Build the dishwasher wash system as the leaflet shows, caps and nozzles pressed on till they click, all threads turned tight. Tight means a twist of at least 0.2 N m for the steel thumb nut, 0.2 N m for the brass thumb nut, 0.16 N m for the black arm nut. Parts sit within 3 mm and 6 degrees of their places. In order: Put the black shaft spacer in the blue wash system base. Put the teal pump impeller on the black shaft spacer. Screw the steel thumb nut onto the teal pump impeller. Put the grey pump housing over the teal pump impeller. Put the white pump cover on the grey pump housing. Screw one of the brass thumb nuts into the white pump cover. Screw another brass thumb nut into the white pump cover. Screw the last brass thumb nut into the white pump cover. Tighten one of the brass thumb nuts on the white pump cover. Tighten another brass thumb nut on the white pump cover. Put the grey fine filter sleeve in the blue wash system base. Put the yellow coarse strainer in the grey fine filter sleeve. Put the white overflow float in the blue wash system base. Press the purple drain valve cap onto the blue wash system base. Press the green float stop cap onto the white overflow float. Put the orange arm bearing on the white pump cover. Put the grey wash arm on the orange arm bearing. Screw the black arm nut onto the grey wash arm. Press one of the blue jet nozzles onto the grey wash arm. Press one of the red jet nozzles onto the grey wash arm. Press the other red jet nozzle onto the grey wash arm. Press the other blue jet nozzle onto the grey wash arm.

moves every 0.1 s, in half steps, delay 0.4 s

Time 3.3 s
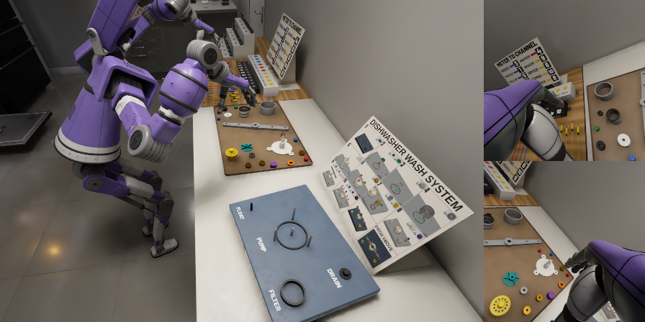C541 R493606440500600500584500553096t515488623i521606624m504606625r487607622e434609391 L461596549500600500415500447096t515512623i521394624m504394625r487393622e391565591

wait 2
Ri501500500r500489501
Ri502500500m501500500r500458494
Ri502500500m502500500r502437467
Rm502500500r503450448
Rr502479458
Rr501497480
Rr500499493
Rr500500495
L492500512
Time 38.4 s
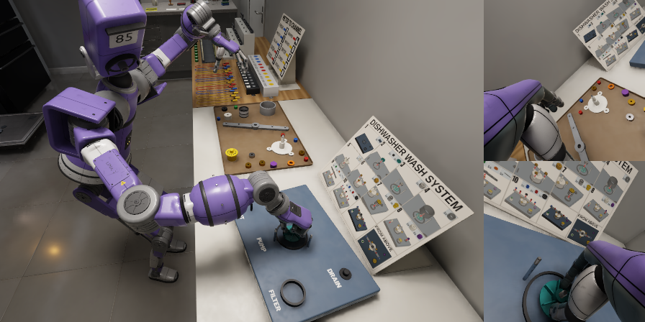C541 R537665356500600500599500486020t517521624i515568625m506544566r490541559e440619342 L488599498500600500401500510096t515512623i521394624m504394625r487393622e437585562

R500476500m500500502r500500501
R500464500m500500502
R500452500
R500446500e504470496
R500448500
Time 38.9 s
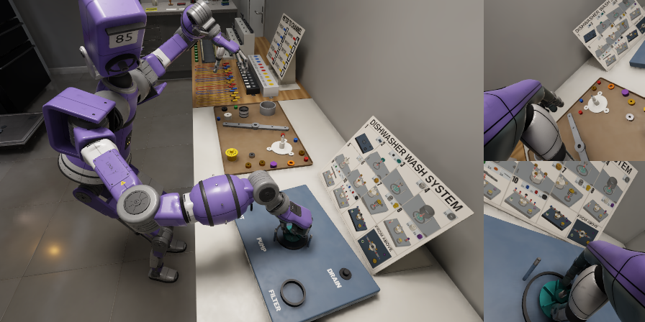C541 R537664356500600500599500486017t515524624i515570625m507543572r490541566e440618342 L488599498500600500401500510096t515512623i521394624m504394625r487393622e437585562

R500460500
hold
R500496500
hold
hold
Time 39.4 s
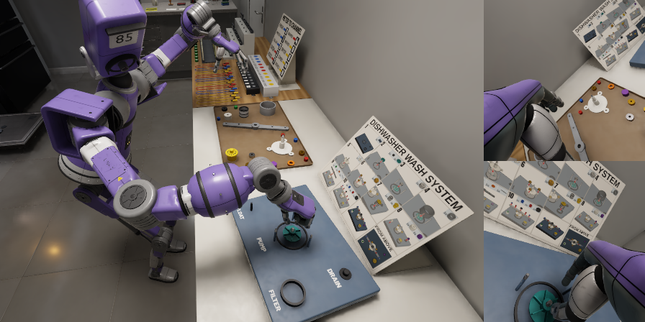C541 R537651356500600500599500486017t515524624i515570625m507543574r490540566e441613341 L488599498500600500401500510096t515512623i521394624m504394625r487393622e437585562

Rt500499500i500502501m500500501
Rt499491501i501511502m499501511
Rt499478502i504523502m498512533
Rt500470499i504526499m498539546
Rt501473497i507523497m499559537
Ri506514497m502545517
Rm502526502
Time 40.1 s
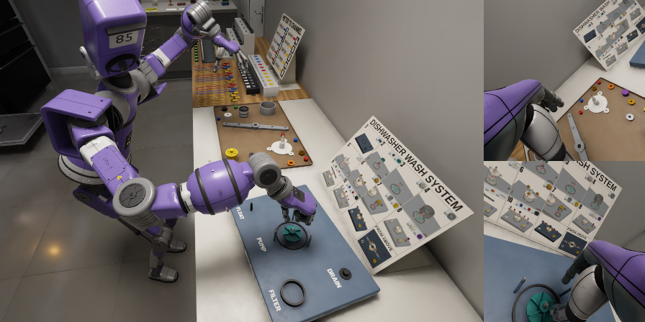C541 R537650356500600500599500486033t515515626i516582628m506544589r490540566e441612341 L488599498500600500401500510096t515512623i521394624m504394625r487393622e437585562

Rm501510499
hold
R498498511500498500500t500505501i500495501m500492500
R492496533500496500500t500510501i500489501m500487500
R485494556500492500500t499514501i500488501m500488500
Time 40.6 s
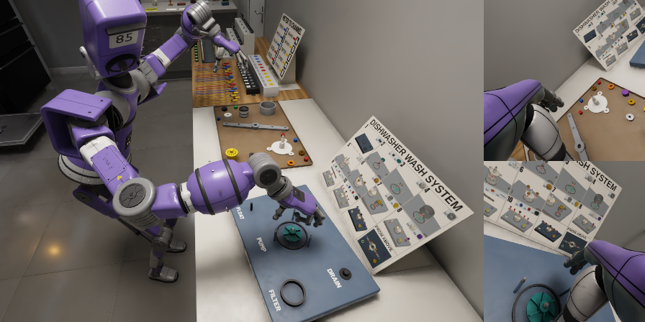C541 R537650356500600500599500486096t515488623i524606624m506604625r490540566e441612341 L488599498500600500401500510096t515512623i521394624m504394625r487393622e437585562

R480494576500488500500t499513500i500489500m500488500
R477496592500486500500t500512500i500489500m500488500
R474502598500486500500t500512500i500489500m500488500
R476508599500486500500t500513500i500489500m500488500
R474514598501486501500t500511500i500489500m500495500e517506517
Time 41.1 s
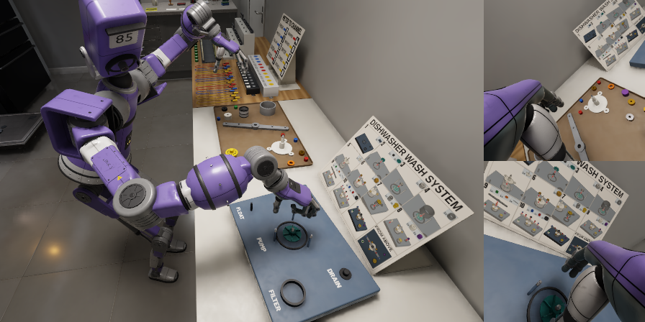C541 R534649367500600500600500492074t515502624i524592626m506591625r490540566e441613341 L488599498500600500401500510096t515512623i521394624m504394625r487393622e437585562

R475514601501486501500t500503500i500495500m500495500e520506520
R476512596501486501500t500502500i500495500m500497500e521508524
R474514598501486501500m500499500e524512530
R473514599500486500500t501511498i499493499m500496499r500500498e526512534
R473514599500486500500t500501500i500499500m501500500r501500500e528512538
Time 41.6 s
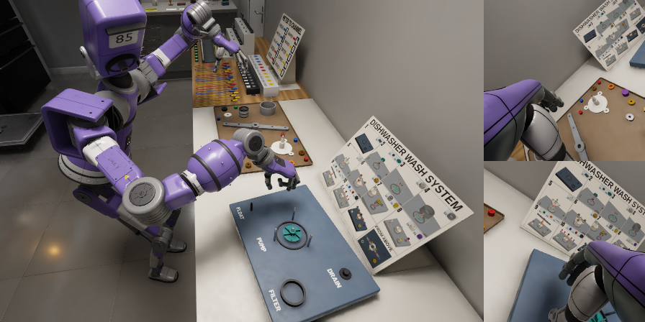C541 R528651393500600500600500505042t515518624i524575626m506576625r490540566e445615345 L488599498500600500401500510096t515512623i521394624m504394625r487393622e437585562

R475512601500486500500t501509499i500496499m500495499r500500499
R474512598500486500500t500497501i501503500m500501501r500500501
R475514601500484500500i500502500
R475514601500484500500
R475514601500486500500e529506558
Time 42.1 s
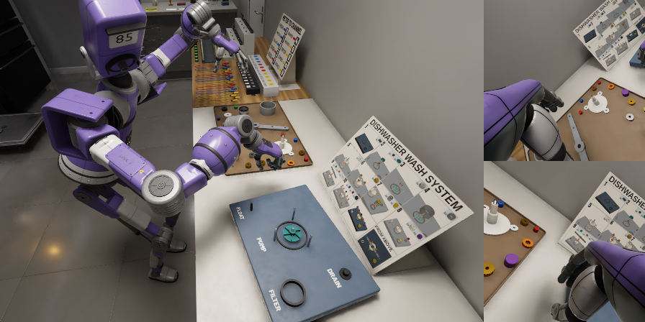C541 R521655420500600500598500518033t515524624i523570625m506572625r490540565e452619355 L488599498500600500401500510096t515512623i521394624m504394625r487393622e437585562

R474514598500486500500
R477516592501486501500
R479520581501488501500
R484524560500492500500
R489518536501494499500
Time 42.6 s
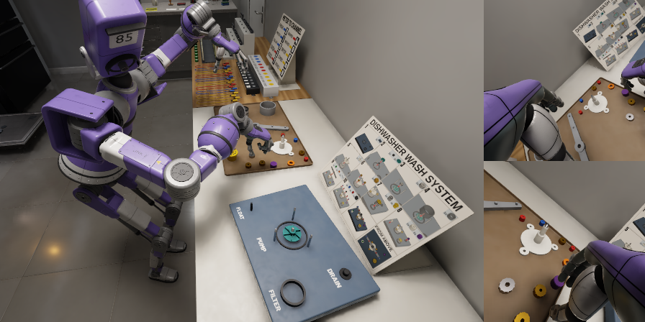C541 R514658447500600499595500531036t515521625i523572625m506573626r490540566e460621371 L488599498500600500401500510096t515512623i521394624m504394625r487393622e437585562

R495508514501498499500
hold
hold
hold
R501528499
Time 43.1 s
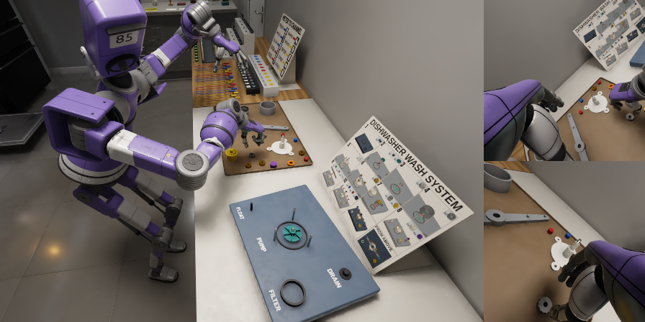C541 R510663461500600500593500538036t515521625i523572625m506573626r490540566e462624380 L488599498500600500401500510096t515512623i521394624m504394625r487393622e437585562

R501556499e491522498
R499562499
R499548499
R499538499
R500526500
hold
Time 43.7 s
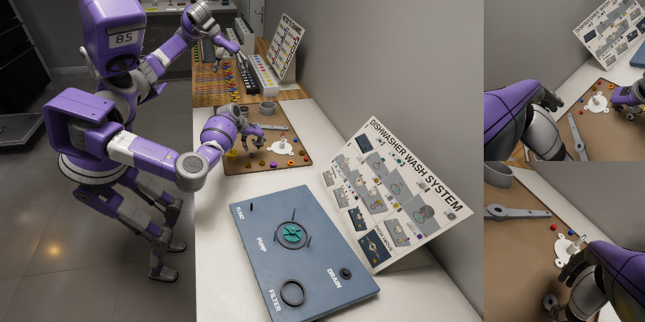C541 R510670461500600500593500538036t515521625i523572625m506573626r490540566e461628380 L488599498500600500401500510096t515512623i521394624m504394625r487393622e437585562

R500504500
hold
Rt500499500
Rt500503500i500498500m500497500
Rt500506500i500496500m500494500
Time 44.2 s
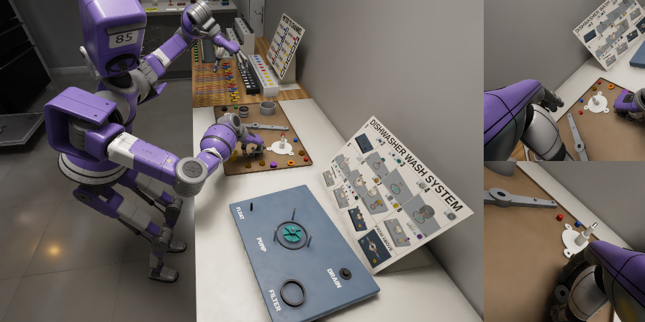C541 R510677461500600500593500538036t515521625i523572625m506573626r490540566e460632380 L488599498500600500401500510096t515512623i521394624m504394625r487393622e437585562

Ri500495500
Rt500506500i500495500m500494500
Rt500505500i500495500m500494500
Rt500506500i500495500m500494500
Rt500506499i500495500m500494499
Rt500502499i500495500m500499499
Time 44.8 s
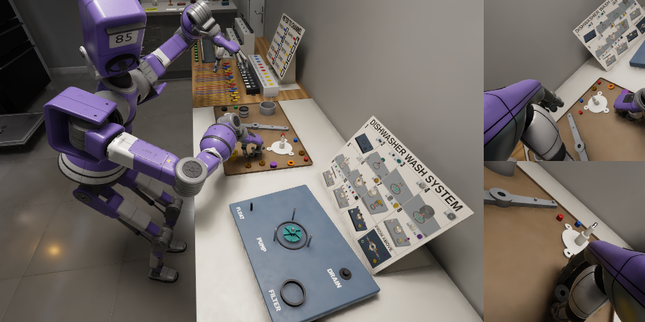C541 R510677461500600500593500538028t515525625i523568625m506568626r490540566e460632380 L488599498500600500401500510096t515512623i521394624m504394625r487393622e437585562

Rt500506499i500499500m500498499
Rt500511498i499498499m500496499r500500498
R500502500t501516496i499496498m500493498r500500497
Rt501516496i499494498m500493497r500500497
Ri499493498m500492497r500500497
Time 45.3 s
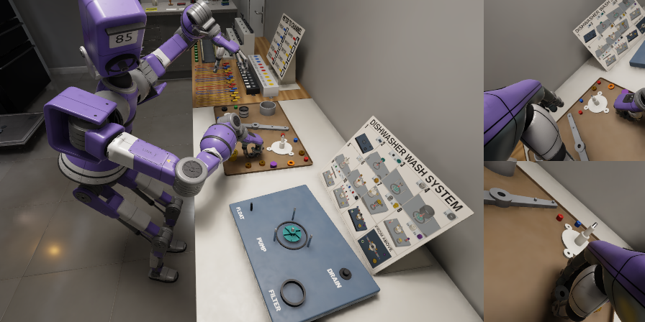C541 R510677461500600500593500538020t515527625i524562626m506562625r490540566e460632380 L488599498500600500401500510096t515512623i521394624m504394625r487393622e437585562

Rr500500497
Rr500500497
R500498500r500500497
R501490499
R505476486r500501497
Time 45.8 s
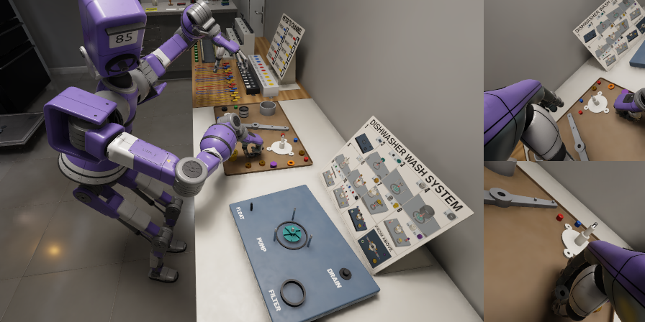C541 R510677461500600500593500538018t515529625i523562625m507562626r490540561e460632380 L488599498500600500401500510096t515512623i521394624m504394625r487393622e437585562

R510464468500502500500
R515464441
R519468418500504500500r500501499e487476437
R523472405500504500500e482474433
R524472404500504500500e476476433
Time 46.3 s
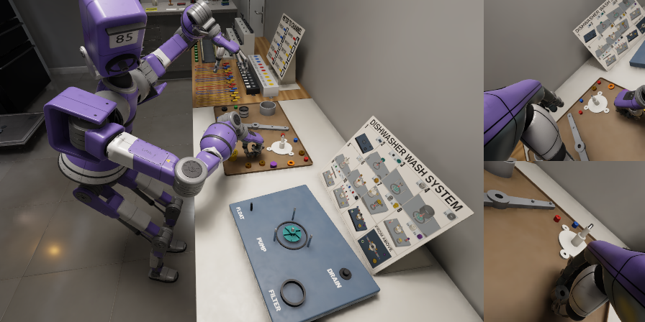C541 R511673457500600500593500537018t515529625i524562625m507562626r490541557e460630378 L488599498500600500401500510096t515512623i521394624m504394625r487393622e437585562

R527472398500506500500e472478435
R527472401500506500500e471478442
R525472399e469478445
R524474401499504501500e470480452
R525474399500506500500e471478455
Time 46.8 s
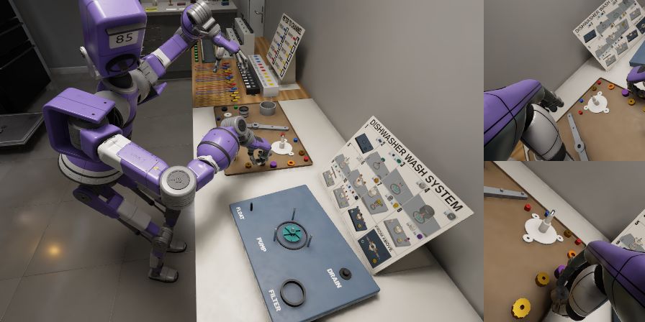C541 R517665433500600500594500534018t515529625i524562625m507562626r490542556e454624360 L488599498500600500401500510096t515512623i521394624m504394625r487393622e437585562

R527474401500506500500
R526472402500504500500
R524472401500506500500
R526472402500506500500
R525474399500504500500
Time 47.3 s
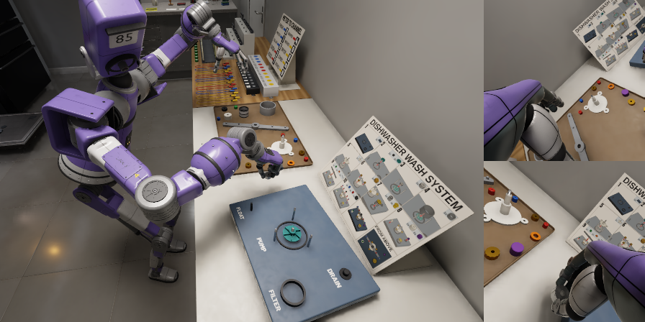C541 R524658406501600500596500529018t515529625i524562625m507562626r490542556e446618347 L488599498500600500401500510096t515512623i521394624m504394625r487393622e437585562

R525472399500504500500
R524474404500506500500e492480488
R524480404e497478492
R523488408499504499500
R520500427499504499500
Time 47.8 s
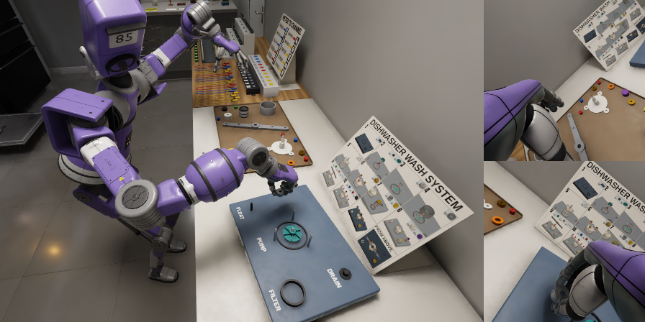C541 R531651379500600500597500525018t515529625i524562625m507562626r490542556e440614341 L488599498500600500401500510096t515512623i521394624m504394625r487393622e437585562

R513512447500504500500
R507512471
hold
hold
hold
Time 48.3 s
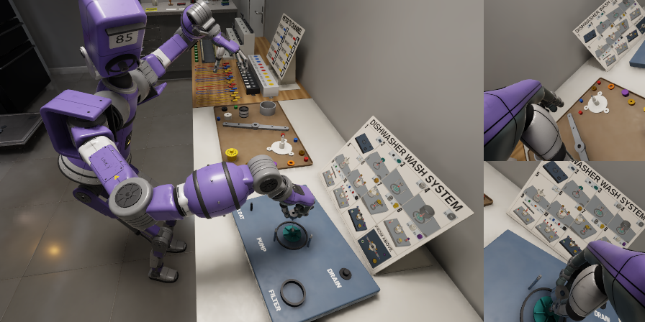C541 R536649357500600500598500521018t515529625i524562625m507562626r490542556e440611340 L488599498500600500401500510096t515512623i521394624m504394625r487393622e437585562

R500520503
R500540503
R500542503
R500530500
R500520500
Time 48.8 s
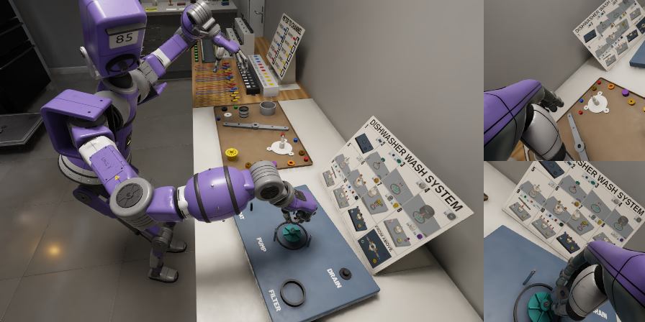C541 R536651356500600500598500521018t515529625i524562625m507562626r490542556e440612340 L488599498500600500401500510096t515512623i521394624m504394625r487393622e437585562

R501514499
R500512500
R500510500t502515496r500501500
hold
hold
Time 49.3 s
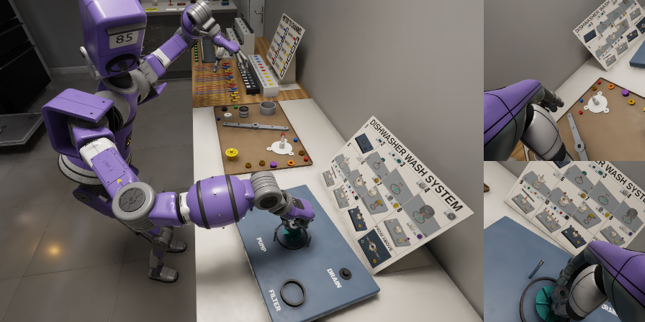C541 R536659356500600500598500521018t515529625i524562625m507562626r490542556e440616341 L488599498500600500401500510096t515512623i521394624m504394625r487393622e437585562

hold
R500502500
R500504500
R500504500
hold
hold
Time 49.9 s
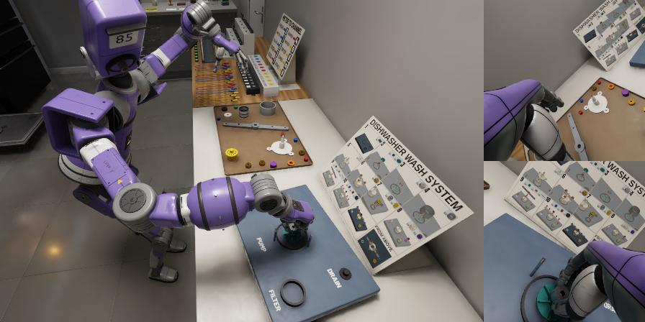C541 R536660356500600500598500521018t515529625i523562625m507562626r490543556e440616341 L488599498500600500401500510096t515512623i521394624m504394625r487393622e437585562

R503504503t501508498i500497499m500496498
R507506504t500499500i500499500m500499500
R512508505i500501500m500501500
R515510508t500500499i500503501m500503501
R515508513t500501499i500504500m500504500
R512502519t501503499i500504500m500504500
R515500522t502502499i500508500m500509500r500499504
